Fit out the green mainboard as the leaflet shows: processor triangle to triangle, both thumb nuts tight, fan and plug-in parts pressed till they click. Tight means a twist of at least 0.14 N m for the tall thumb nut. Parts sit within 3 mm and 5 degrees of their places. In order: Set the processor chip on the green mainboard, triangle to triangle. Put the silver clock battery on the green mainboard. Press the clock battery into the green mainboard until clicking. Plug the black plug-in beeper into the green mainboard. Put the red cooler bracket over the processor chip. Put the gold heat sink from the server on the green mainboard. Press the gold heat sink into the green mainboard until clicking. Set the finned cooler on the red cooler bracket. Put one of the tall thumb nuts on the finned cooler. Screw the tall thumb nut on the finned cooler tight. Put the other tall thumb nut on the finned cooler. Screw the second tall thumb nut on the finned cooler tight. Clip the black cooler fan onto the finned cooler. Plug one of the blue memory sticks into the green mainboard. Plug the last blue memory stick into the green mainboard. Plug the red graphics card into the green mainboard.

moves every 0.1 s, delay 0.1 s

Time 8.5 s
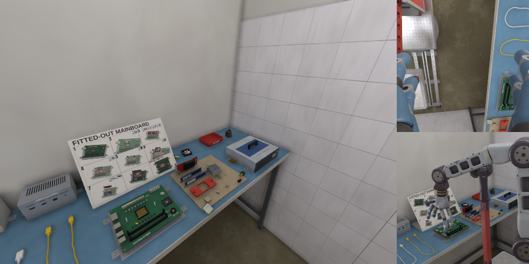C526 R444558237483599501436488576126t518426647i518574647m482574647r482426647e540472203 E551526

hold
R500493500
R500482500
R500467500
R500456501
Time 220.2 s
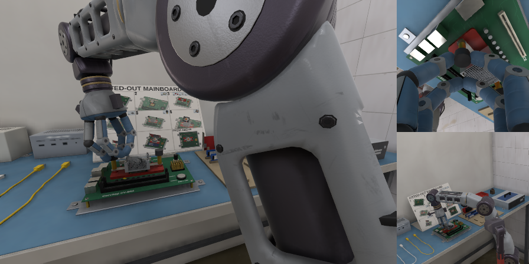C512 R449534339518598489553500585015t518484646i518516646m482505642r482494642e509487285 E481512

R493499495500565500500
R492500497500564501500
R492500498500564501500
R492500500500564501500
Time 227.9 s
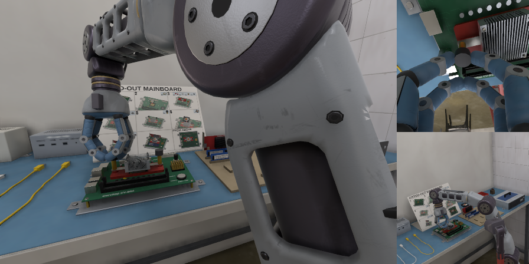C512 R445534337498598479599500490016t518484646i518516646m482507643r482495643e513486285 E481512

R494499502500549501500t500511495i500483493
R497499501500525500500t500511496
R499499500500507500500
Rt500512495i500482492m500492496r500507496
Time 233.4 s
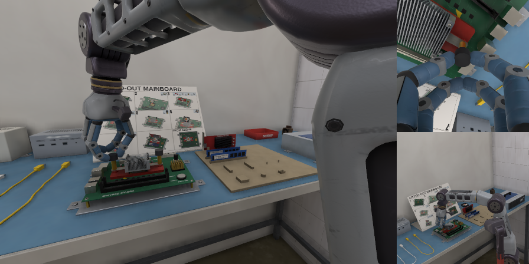C512 R442534345486598516425500434015t518485646i518515646m482505642r482495642e523481273 E481512

R507499503500562501500t500521491i500470485m500483491
R507499501500562501500t500520491i500471486r500517491
R507499499500562500500i500472486m500484492r500516492
R506499498500563500500t500518492i500473487m500485493r500515493
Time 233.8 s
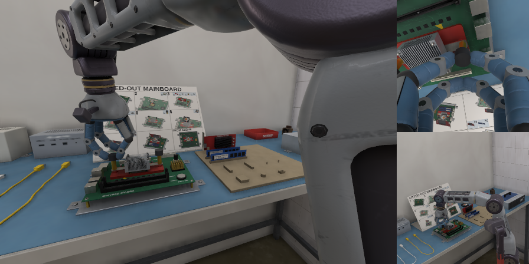C512 R446534346502598521401500513015t518484646i518516646m482505642r482495642e519482275 E481512

R506499497500564500500i500475488m500487493r500513493
R506499495500565500500t500517493i500476489m500488494r500512494
R504499494500565501500t500516493i500477489m500489494r500511494
R503499493500565501500i500478490m500490495r500510495
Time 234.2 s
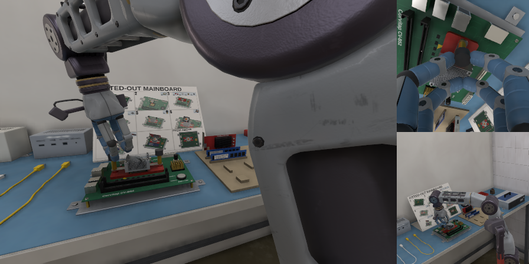C512 R449534344518598511448500585015t518484646i518515646m482505642r482494642e513485280 E481512

R501499493500564501500t501515494i500479491m500491496r500509496
R499500492499564500500t501514494i500480491
R498499493500564501500m500492496r500508496
R496500493500565501500i500481492
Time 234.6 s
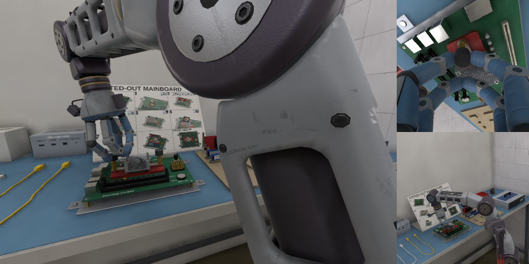C512 R449534340520598493533500594016t518484646i518516646m482506643r482494643e509487285 E481512

R495500494500565501500t500513495m500493497r500507497
R493500495500565501500i500482493
R493500497500564501500
R492500498500564501500t501512495m500494497
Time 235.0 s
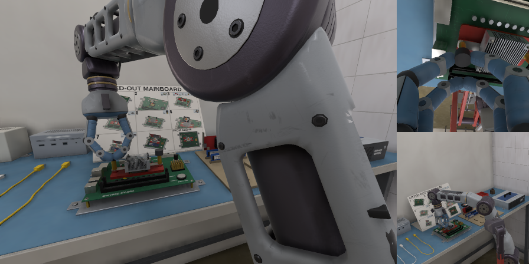C512 R446534338507598481594500534016t518485646i518516647m482506643r482494643e511487286 E481512

R492500500500564501500i500482492r500506497
R492500501500564501500t501511496i500483493m500495498r500505498
R494500502500549500500t500510496i500484493m500496498
R497500501500526500500
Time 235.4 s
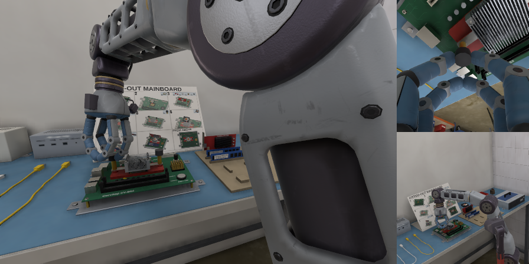C512 R443534338491598481589500454016t518484646i518516647m482506643r482494643e516485283 E481512

Ri500484494r500504498
hold
Rm500495498r500505498
Rt500508497i500488495m500496498r500504498
R500499500500499500500t500502499i500496499m500499499r500501499
Rt500499500i500501500m500501500r500499500
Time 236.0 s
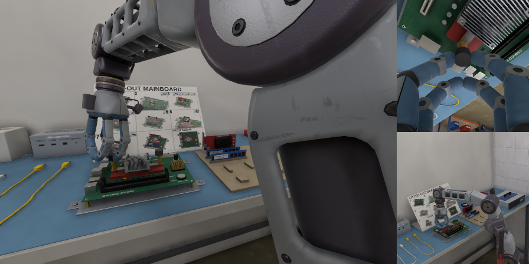C512 R443534338489598482586500448016t518484646i518517646m482506643r482494643e516484283 E481512

R500499500500499500500
R501499500500493500500t500499500i500501500m500501500r500499500
R503498499500472500500t500499500m500501500r500499500
R506498499500451500500t500497499i500503499m500503500r500497500
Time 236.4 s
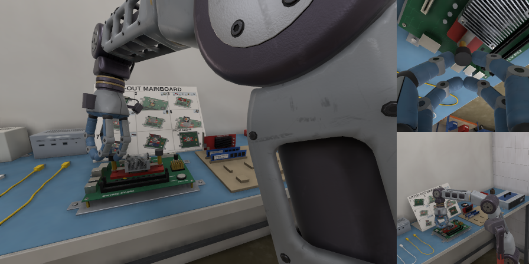C512 R443533338491598481589500455020t518482647i518519647m482508643r482492643e515485283 E481512

R507499499500439500500t500493500i500506500m500511502r500489502
R507500501500436499500t500494500i500506500m500513503r500487503
R507500502500435499500i500504500m500512502r500488502
R506500504499435499500t500499500i500501500m500507502r500493502
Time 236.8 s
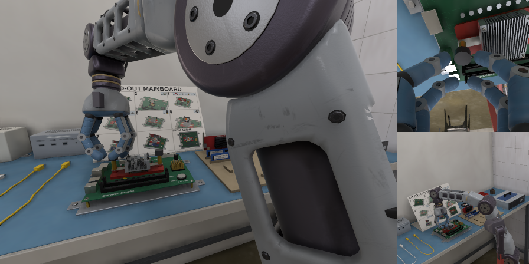C512 R446533338507598481594500535032t518476646i518524647m482518645r482482645e510487286 E481512

R506499505499436499500m500504501r500496501
R504500506500436499500
R503500507500436500500
R501500507500435500500m500501500r500499500
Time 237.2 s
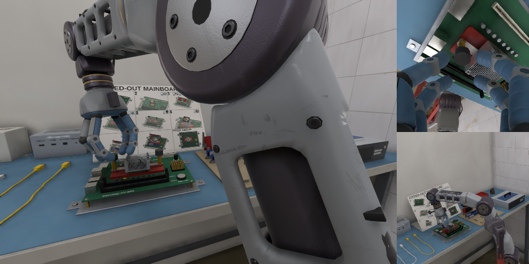C512 R449533340520598494532500595033t518476646i518524647m482523646r482477646e509487284 E481512

R499500507500435500500
R498499507500436500500
R497500507500436499500
R496500506500436500500
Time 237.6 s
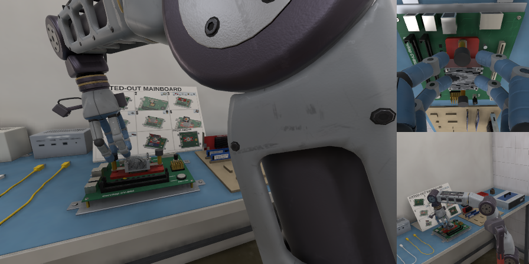C512 R448533344517598511446500584032t518476646i518524647m482524646r482476647e513484279 E481512

R494500504500435500500
R493499502500436500500
R493500501500437500500
R493500500500438500500
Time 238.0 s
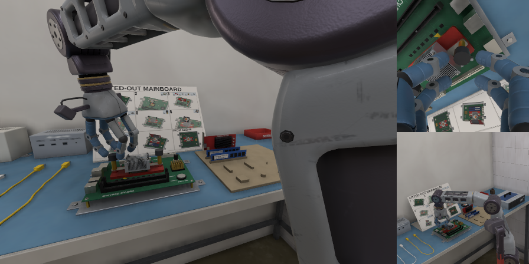C512 R445533345502598521401500511032t518476646i518524647m482524646r482476647e520482275 E481512

R493500498500438500500
R493500496500439500500
R495500496500439500500
R496500495500439500500
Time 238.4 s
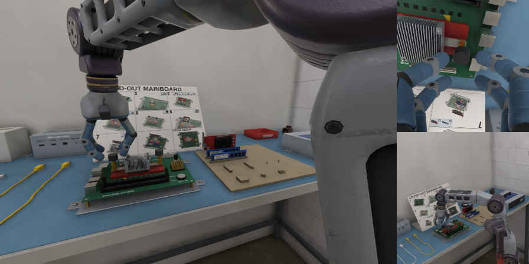C512 R442533344486598515426500433032t518476646i518524647m482524646r482476647e523481273 E481512

R497500494500438500500
R498500493500438500500
R499502493500438500500
R501502492500438500500
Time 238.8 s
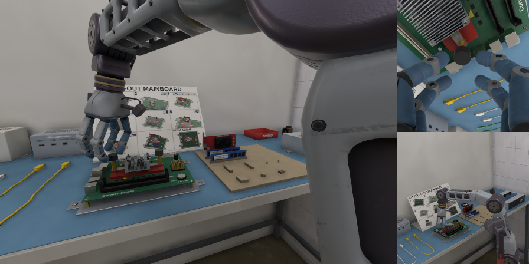C512 R441533342479598499501500400032t518476646i518524647m482524646r482476647e522482277 E481512

R501503495500453500500
R501501498500477500500
hold
hold
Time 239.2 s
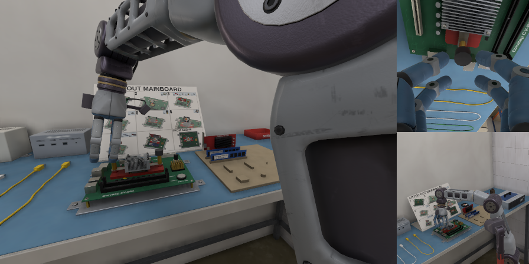C512 R441533339482598489551500414032t518476646i518524647m482524646r482476647e520483279 E481512

Ri500499500
Rt500504500i500496500m500496500r500504500
R500501500500501500500i500495500r500505500
Rt500505500i500495500m500496500
R500500500500501500500t500504500i500495500m500496500r500505500
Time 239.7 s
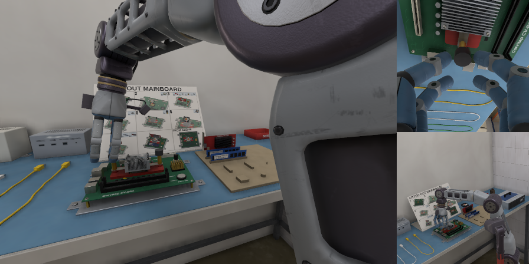C512 R441534339482598489550500414024t518480646i518520647m482520646r482480647e520483279 E481512

R500500500500505500500t500504500i500495500m500496500r500505500
R499500503500525500500t500504500i500495500m500496500r500505500
R498500506500547500500t501500500i500499500m500496500r500505500
R499499507500560500500t500499500m500496500r500505500
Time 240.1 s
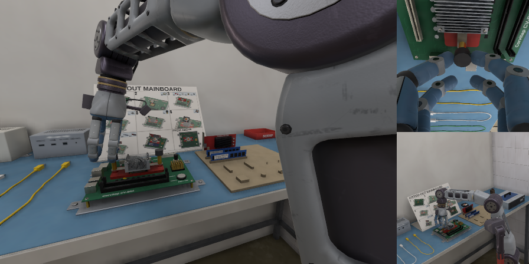C512 R441534341480598495521499402019t518483647i518518647m482516646r482486647e521482277 E481512

R501500507501562500500i500500499m500496500r500505500
R502500507501561500500m500496500r500505500
R503500506501561501500m500495500r500505500
R504500505500561501500r500505500
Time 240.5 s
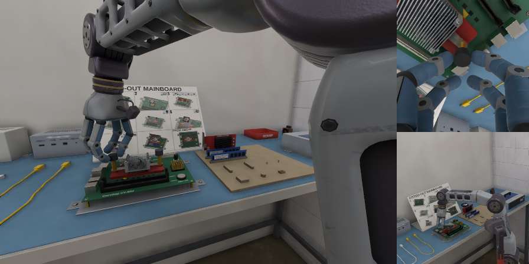C512 R442534344483598512440500420021t518481647i518518647m482511646r482491647e523481273 E481512

R506499504500561501500m500495500r500505500
R506500504500561500500t500501500m500495500
R507500502500562500500m500495500
R507501500500562500500t500509497i500488496m500488495r500513494
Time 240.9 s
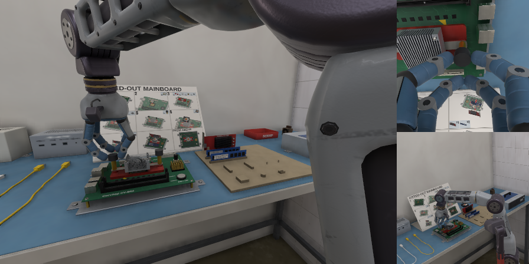C512 R445534344498598521400500491021t518481647i518518646m482508647r482494647e521482273 E481512

R507499498500563501500t500523490i500469485m500471481r500531480
R506500497500564500500t500533481i500456470m500458465r500544463
R506500496500565500500t501534479i500455468m500457462r500545460
R505500495500564500500t501534479i500455468
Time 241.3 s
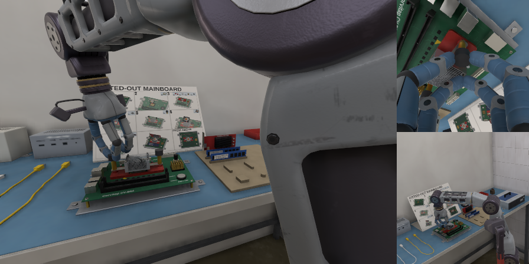C512 R448534344515598515429500571014t518485646i518515645m482505645r482496646e514484278 E481512

R503499494500564501500m500457464
R502499495500549500500
R500499497500525500500
R500499499500507500500
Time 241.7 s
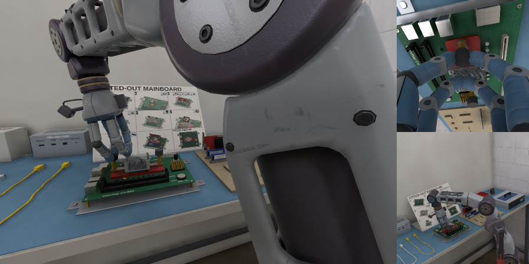C512 R449534342521598503487500599014t519485646i518515645m482505645r482496646e510486282 E481512

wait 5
R499498500
hold
hold
R499499497501525501500
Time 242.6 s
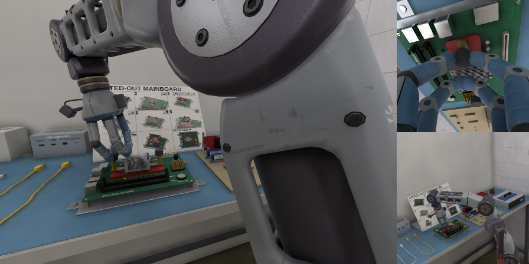C512 R449534342521598502488500599014t519485646i518515645m482505645r482496646e510486282 E481512

R499499494501549501500
R497499493500563501500
R496499494500565501500
R494499495500566501500
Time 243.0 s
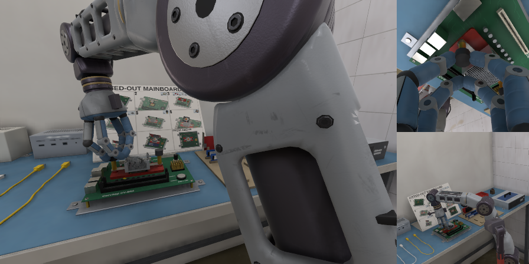C512 R448534339517598488559500581014t519485646i518515645m482505645r482496646e509487286 E481512

R493499495500565500500
R492498497500565500500
R492498498500561501500t500533480i501454467
R495499499500540501500
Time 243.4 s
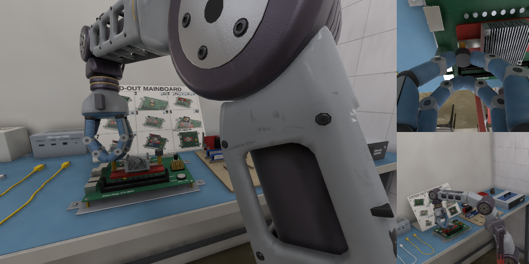C512 R445534337502598479600499506014t519485646i518516646m482505645r482496646e512486286 E481512

R498499500500517501500
hold
hold
R498498500500513500500
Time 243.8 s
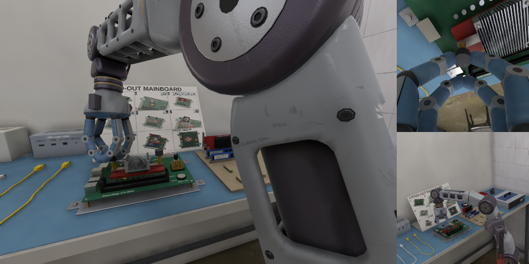C512 R445534338498598479600500491014t518485646i518515646m482505645r482496646e513486285 E481512

R496499500501525500500
R496499501501532500500
R496498501500531500500
R497498501500521501500
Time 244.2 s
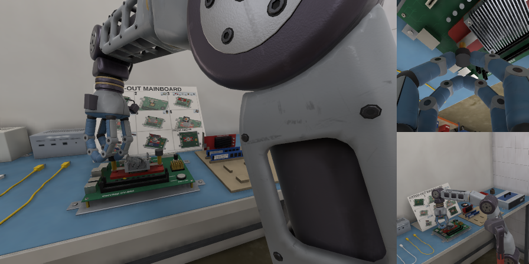C512 R443534338491598481589499455014t518485646i518515646m482505645r482496646e516485283 E481512

hold
hold
hold
R500500500500500500500
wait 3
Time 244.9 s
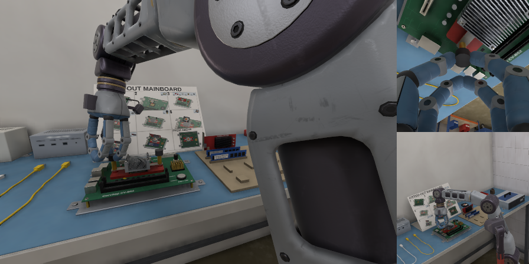C512 R443534338489598481586500449014t518485646i518515645m482505645r482496646e516485283 E481512

R500500500
hold
Rm500458464r500544461
Rm500459464r500543461
Rt500524488i500465480m500469478r500533476
R499499500t500507497i500488496m500492495r500509495
R499498499t500499500i500500501m500503500r500496500
R499498499500499500500i500501500m500504500r500495500
Rm500504500r500495500
Rt500500499i500500499
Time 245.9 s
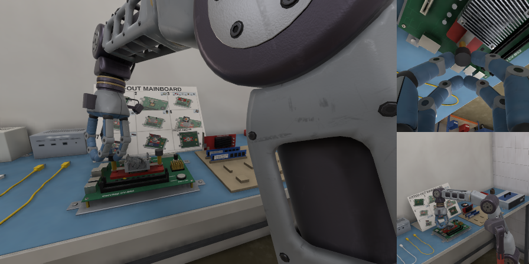C512 R443533338490598481586500449019t518483646i518518647m482509645r482492646e516485283 E481512

R501499500501494500500t500497499i500501499m500503500r500497500
R503498500501475500500t500492500i500506499m500508500r500492500
R505498499500456500500t500490501i500510500m500514501r500487501
R506499500499445499500t500493501i500508501r500486501
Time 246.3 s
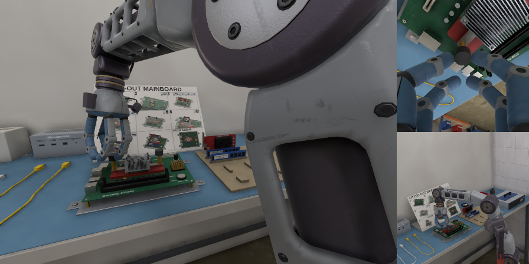C512 R444533338494598480595500469027t518478646i518521646m482514645r482487646e514485284 E481512

R507500500500442499500t500498501i500503501
R507500502500442500500i500499500
R506500502500442500500t501502500i500497500r500499500
R505500504499442499500t501502500
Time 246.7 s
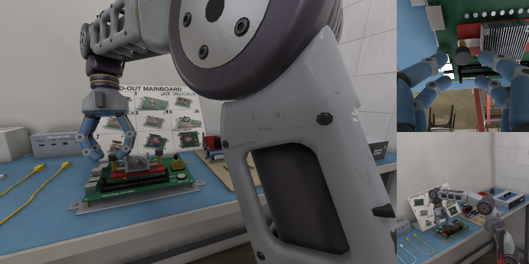C512 R447533338509598482589500546036t518474647i518526646m482524646r482475647e510487286 E481512

R504500505500441499500m500499500
R504502506500442499500t500501500
R503502506500447500500
R501502504500466500500
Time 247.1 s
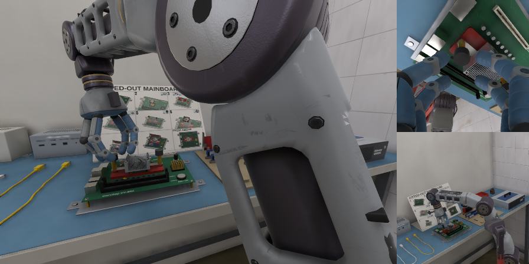C512 R449533341520598494529500596032t519476647i518524646m482524646r482475647e509487284 E481512

R500501502500486500500
R500500500
hold
Rr500501500
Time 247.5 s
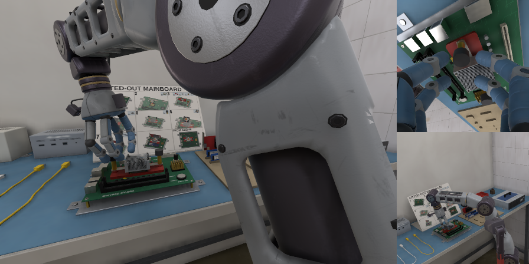C512 R449533341521598499508500600032t519476647i518524646m482524646r482475647e509487284 E481512

Rt500504500i500496500m500497500r500505500
R500501500500501500500t500505500i500495500m500496500r500506500
Rt500505500m500496500r500506500
R500500500500501500500t500505500i500495500m500496500r500506500
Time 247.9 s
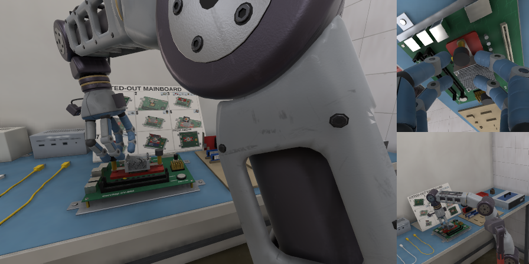C512 R449533341521598498509500600025t519480647i518521646m482521646r482480647e510487284 E481512

R500499500500501500500t500505500i500495500m500496500r500506500
Rt500499500i500495500m500496500r500506500
R500500500500501500500t500499499i500495500m500496500r500506499
Ri500500499m500496501r500506500
